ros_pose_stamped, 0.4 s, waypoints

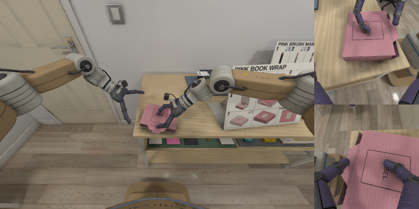R 411 -6 53, -6 69 -72, 100 -1 -10, 65, tips 0 -41 142, 0 41 143. L 478 91 75, -16 -75 -65, -98 20 0, 126, tips 0 101 127, 0 -102 129. Base. Head 0 46. Camera 113 0 469, 69 0 -72, 0 -100 0
right_pose: {position: {x: 0.4114, y: -0.0062, z: 0.0528}, orientation: {x: -0.674, y: -0.639, z: -0.231, w: 0.291}}
right_gripper: {position: 0.0651}
right_thumb: {thumb_x: 0.0000, thumb_y: -0.0411, thumb_z: 0.1423}
right_index: {index_x: 0.0000, index_y: 0.0406, index_z: 0.1428}
left_pose: {position: {x: 0.4779, y: 0.0914, z: 0.0747}, orientation: {x: 0.572, y: -0.704, z: 0.265, w: 0.327}}
left_gripper: {position: 0.1261}
left_thumb: {thumb_x: 0.0000, thumb_y: 0.1014, thumb_z: 0.1270}
left_index: {index_x: 0.0000, index_y: -0.1020, index_z: 0.1288}
base: {forward: 0.0000, left: 0.0000, turn_left: 0.000}
head: {pan: -0.002, tilt: 0.801}

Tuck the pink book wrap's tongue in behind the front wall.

right_pose: {position: {x: 0.4106, y: -0.0061, z: 0.0503}, orientation: {x: -0.675, y: -0.638, z: -0.228, w: 0.292}}
right_gripper: {position: 0.0671}
right_thumb: {thumb_x: 0.0000, thumb_y: -0.0412, thumb_z: 0.1423}
right_index: {index_x: 0.0000, index_y: 0.0425, index_z: 0.1437}
left_pose: {position: {x: 0.4722, y: 0.0714, z: 0.0445}, orientation: {x: 0.570, y: -0.701, z: 0.270, w: 0.332}}
left_thumb: {thumb_x: 0.0000, thumb_y: 0.0963, thumb_z: 0.1310}
left_index: {index_x: 0.0000, index_y: -0.0959, index_z: 0.1328}
head: {pan: 0.001, tilt: 0.801}
